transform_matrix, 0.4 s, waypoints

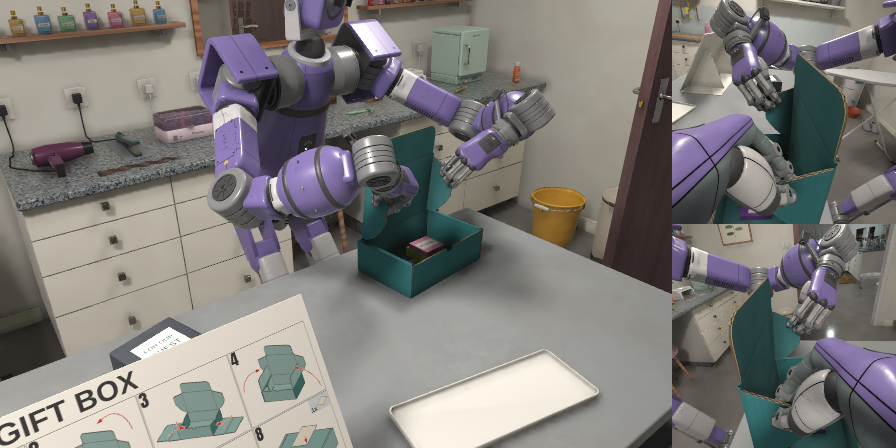R 414 -89 1027, -62 10 -78, 16 99 0, 0, tips 14 38 125, 22 50 124, 4 52 126, -13 54 123. L 411 119 1026, -62 -12 -77, -19 98 0, 0, tips 14 -38 124, 23 -49 124, 5 -53 126, -13 -52 123. Base. Camera 1147 -786 1467, -70 56 -44, 63 78 -3
right matrix: -0.765 0.157 -0.624 0.414 0.122 0.988 0.099 -0.089 0.632 -0.001 -0.775 1.027; gripper: 0.000; thumb: 0.014 0.038 0.125; index: 0.022 0.050 0.124; middle: 0.004 0.052 0.126; ring: -0.013 0.054 0.123
left matrix: -0.760 -0.187 -0.622 0.411 -0.145 0.982 -0.119 0.119 0.633 0.000 -0.774 1.026; gripper: 0.000; thumb: 0.014 -0.038 0.124; index: 0.023 -0.049 0.124; middle: 0.005 -0.053 0.126; ring: -0.013 -0.052 0.123
base: 0.000 0.000 0.000

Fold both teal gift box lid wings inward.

right matrix: -0.708 0.240 -0.664 0.442 0.173 0.971 0.166 -0.086 0.685 0.003 -0.729 0.997; thumb: 0.017 0.069 0.112; index: 0.020 0.044 0.121; middle: 0.005 0.042 0.121; ring: -0.011 0.044 0.118
left matrix: -0.702 -0.264 -0.662 0.447 -0.189 0.965 -0.184 0.115 0.687 -0.004 -0.727 0.996; thumb: 0.016 -0.067 0.111; index: 0.021 -0.041 0.121; middle: 0.005 -0.045 0.121; ring: -0.011 -0.043 0.119
